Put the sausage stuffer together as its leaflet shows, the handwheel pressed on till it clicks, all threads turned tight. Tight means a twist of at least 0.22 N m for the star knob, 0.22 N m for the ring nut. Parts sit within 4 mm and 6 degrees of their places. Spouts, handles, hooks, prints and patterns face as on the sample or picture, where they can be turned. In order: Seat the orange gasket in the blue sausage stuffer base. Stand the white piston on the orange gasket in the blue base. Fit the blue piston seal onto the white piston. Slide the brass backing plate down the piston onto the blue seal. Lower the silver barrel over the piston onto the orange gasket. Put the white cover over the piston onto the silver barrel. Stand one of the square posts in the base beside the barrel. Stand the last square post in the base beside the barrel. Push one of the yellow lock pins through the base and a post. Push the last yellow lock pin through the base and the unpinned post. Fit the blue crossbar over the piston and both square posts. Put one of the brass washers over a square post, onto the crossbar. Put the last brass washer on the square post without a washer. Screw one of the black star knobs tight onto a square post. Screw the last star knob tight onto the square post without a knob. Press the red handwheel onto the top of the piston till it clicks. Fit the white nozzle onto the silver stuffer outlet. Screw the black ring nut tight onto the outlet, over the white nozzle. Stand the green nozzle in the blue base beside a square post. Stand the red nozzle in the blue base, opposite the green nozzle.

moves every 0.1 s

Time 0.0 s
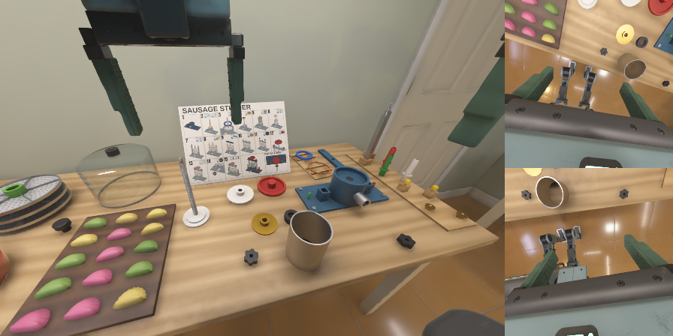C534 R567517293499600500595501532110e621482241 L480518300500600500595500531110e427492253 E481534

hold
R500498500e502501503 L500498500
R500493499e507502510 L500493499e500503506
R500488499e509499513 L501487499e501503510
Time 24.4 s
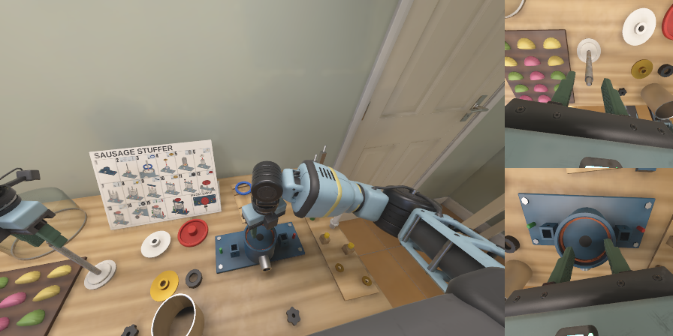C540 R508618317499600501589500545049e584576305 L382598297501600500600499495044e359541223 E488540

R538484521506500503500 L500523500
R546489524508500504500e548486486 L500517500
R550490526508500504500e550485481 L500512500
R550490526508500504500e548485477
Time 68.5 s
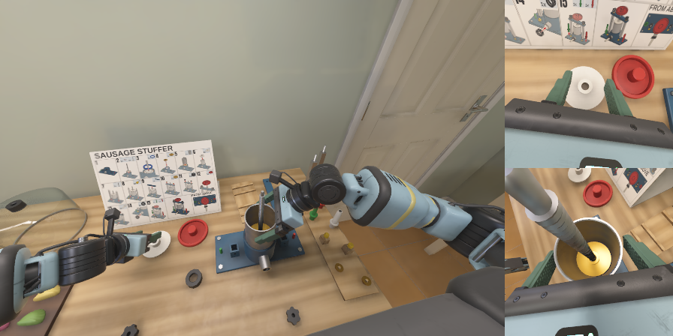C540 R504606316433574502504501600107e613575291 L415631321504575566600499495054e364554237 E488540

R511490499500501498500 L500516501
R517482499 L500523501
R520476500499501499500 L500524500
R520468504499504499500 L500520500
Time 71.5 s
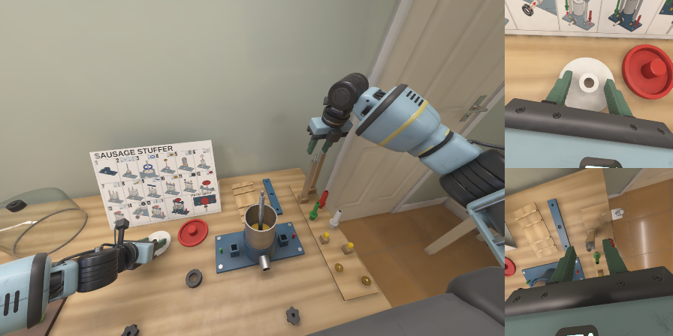C540 R555582371496597523598500518044e606552303 L415643322504575566600499495054e366561239 E488540

L500500500500500500467
hold
hold
hold
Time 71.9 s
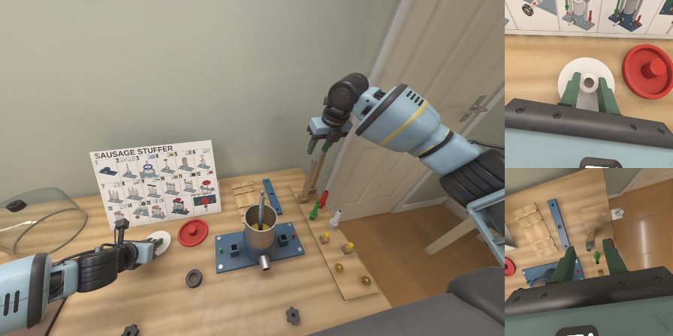C540 R555582371496597523598500518044e606552303 L415643322504575566600499495028e366561239 E488540

hold
hold
L500500500500500500492
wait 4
L500493500
L500484500
L502471500e495482498
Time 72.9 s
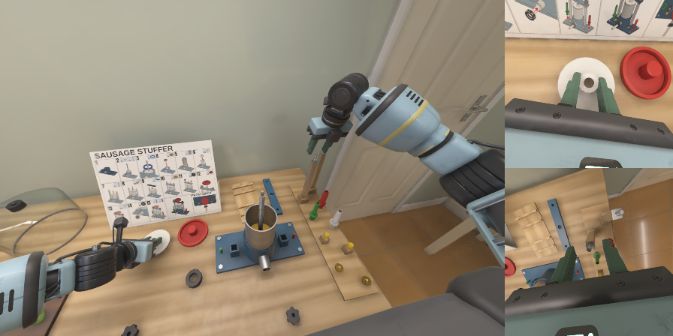C540 R555582371496597523598500518044e606552302 L415640322504575566600499495028e366560239 E488540

Re501496500 L505461500500501500500e494476497
L511451500500503500500e495474496
L518445500500505500500e497471498
L520444499500505500500
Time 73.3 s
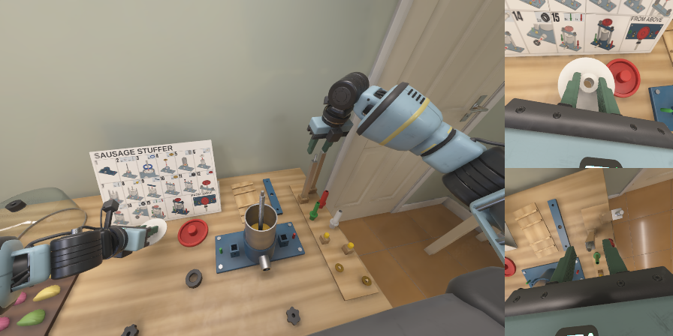C540 R555582370496597523598500518044e607550302 L420620322507575566600499491028e364548237 E488540

L521443499500505500500
L520444499500505500500
L520443500500505500500e503470502
L521443500500505500500
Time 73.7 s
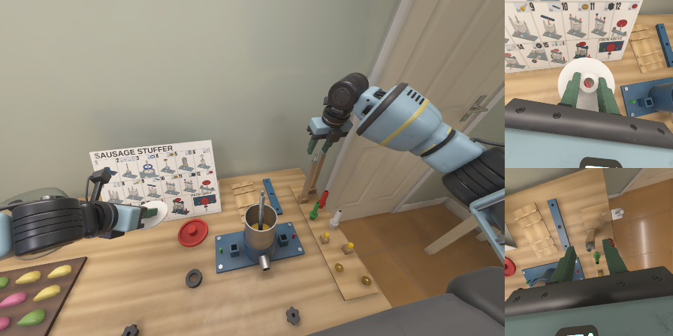C540 R555582371496597523598500518044e607550302 L429595321511575566599499483028e364537237 E488540

L521443499500505500500
L520445499500505500500
L521445500500505500500e510470505
L526451499500506500500
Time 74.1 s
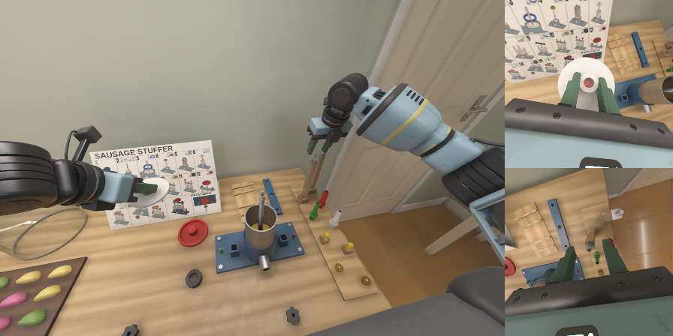C540 R555582371496597523598500518044e607550302 L438571321516575565597500476028e367524239 E488540

L532457499500506500500
L538468499500506500500
L545478499500507500500
L552488498500507500500e528480528
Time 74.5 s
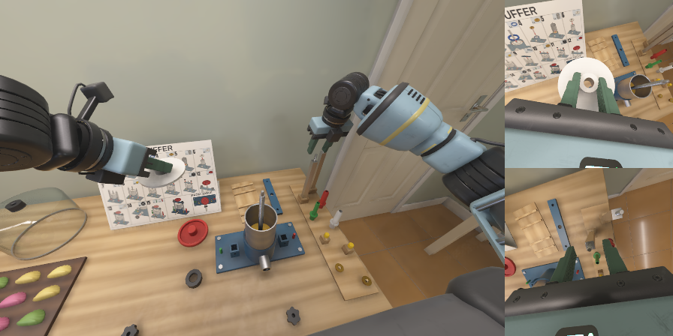C540 R555582370496597523598500518044e607550302 L454556320522575562594500466028e375515247 E488540

L558496498500508500500e533481531
L561501497501508500500e536487533
L561505497501508499500e538492533
L560509497500508499500e541495532
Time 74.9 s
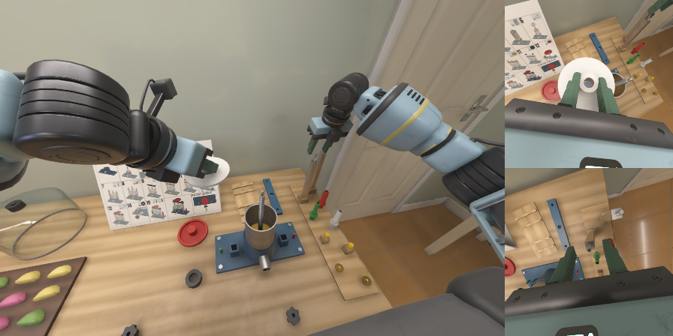C540 R555582370496597523598500518044e606550302 L480556318529575560590500456028e391508261 E488540

L559512497500508499500e543498530
R500501500 L555515497500508500500e542502527
L549515497500507500500e538505523
L531515498e525506515
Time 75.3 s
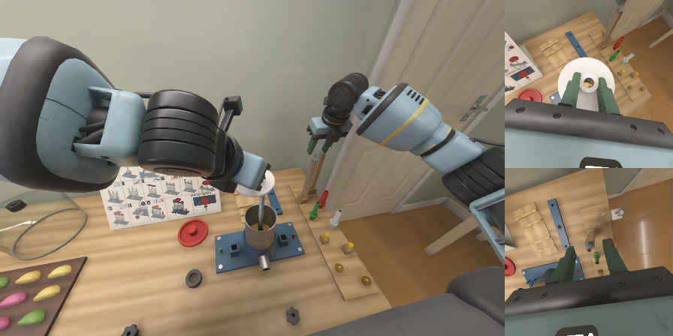C540 R555582371496597523598500518044e606550302 L504562317536575556584500446028e409509273 E488540

L512514499500502499500
L501508500
hold
hold
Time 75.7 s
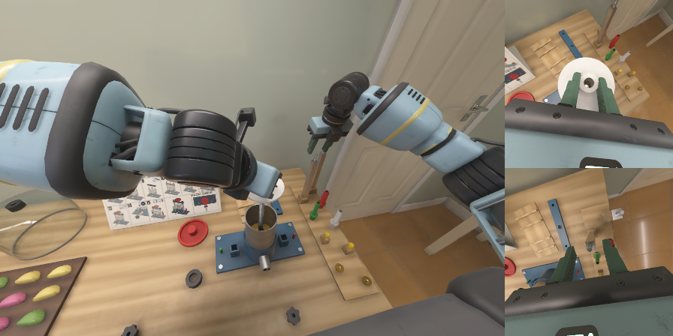C540 R555582370496597523598500518044e607550302 L507565317537575555583499445028e412511275 E488540

hold
hold
L500502500501500501500
L500504500
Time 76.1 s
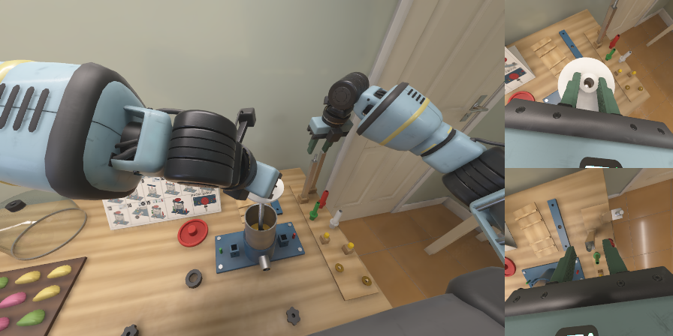C540 R555582370496597523598500518044e607550302 L507566317537575555583500445028e412511275 E488540

L500505499
L500506499
L500506500
L500505500
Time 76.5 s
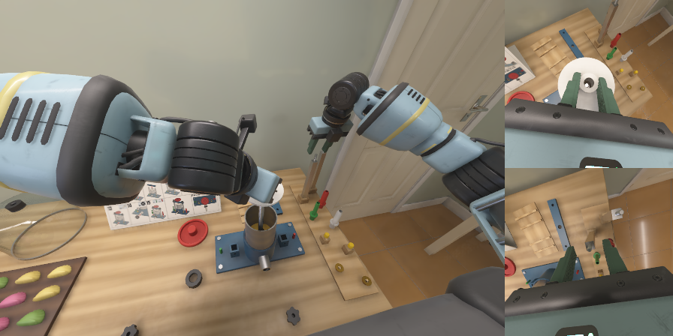C540 R555582370496597523598500518044e606550302 L507568317537575556583500445028e412512276 E488540

L500505500
L500506500
L500505500
L500505500
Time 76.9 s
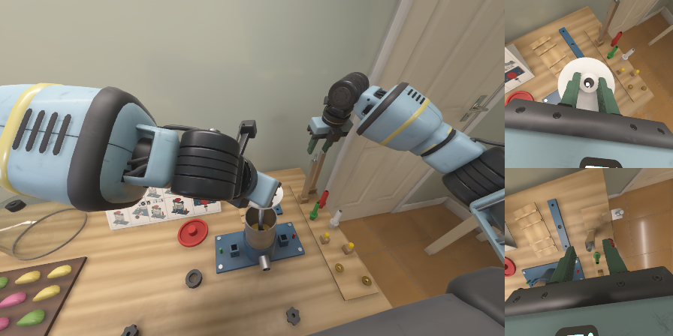C540 R555582370496597523598500518044e606550302 L507571317537575555583500445028e412513277 E488540

L500505500
L500505500
hold
hold
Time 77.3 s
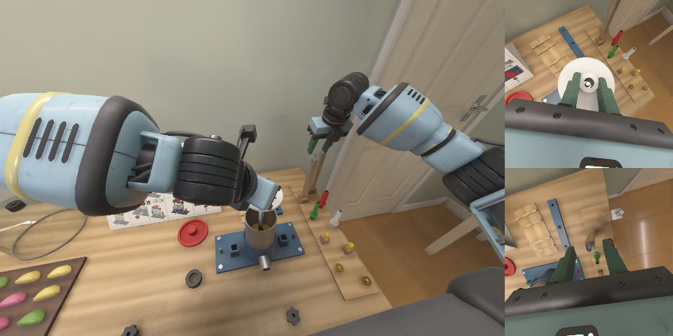C540 R555582370496597523598500518044e606550302 L507572317537575555583500445028e412515277 E488540

hold
L500505500
L500512500e502503502
L500522500
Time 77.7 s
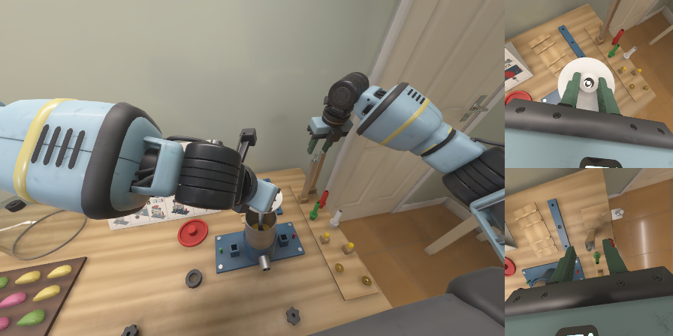C540 R555582370496597523598500518044e607550302 L507575317537575555583500445028e413515278 E488540

L500528500
L500532499
L500531499
L500524500
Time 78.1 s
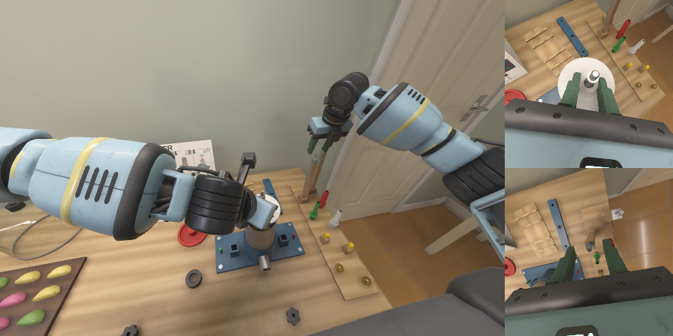C540 R555582370496597523598500518044e607550302 L507588317537575555583500445028e413524281 E488540

L500515500e504509503
L500508500e502502501
hold
hold
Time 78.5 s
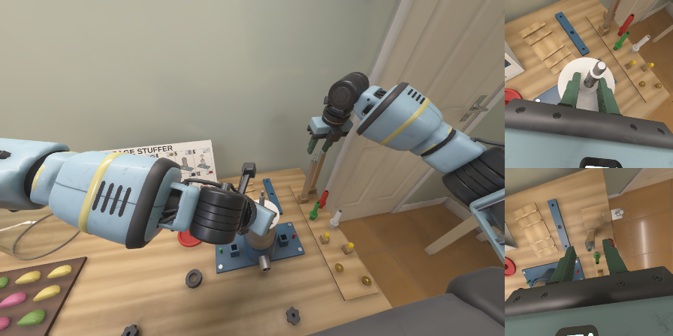C540 R555582371496597523598500518044e606550302 L507592317537575556583500445028e414527282 E488540

hold
L500501500
L500503500
L499505500
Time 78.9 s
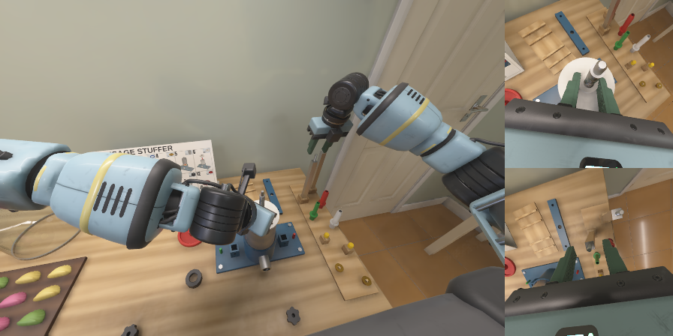C540 R555582371496597523598500518044e606550302 L507593317537575556583500445028e414527282 E488540

L499505500
L500505500
L500506500
L500508500
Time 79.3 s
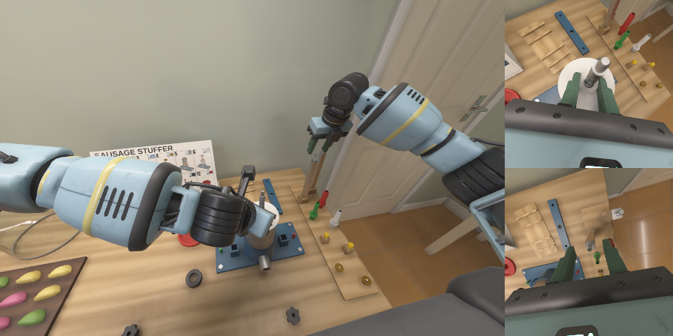C540 R555582371496597523598500518044e607550303 L507594317537574556583500444028e414529282 E488540

L500511500
L500512499
L500500500499500500500
L500500500499500501504
